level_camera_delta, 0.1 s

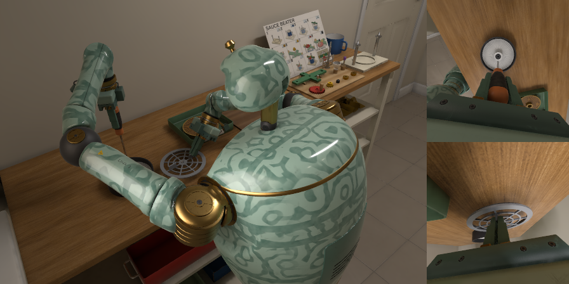R -118 751 957, -49 77 -41, 65 1 -76, 3. L -340 543 868, 1 100 0, -10 0 99, 29. Base. Camera 797, -3 59 80, 100 6 0

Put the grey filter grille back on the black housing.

R482465493500500500497 L500500500500500500471 B500500500
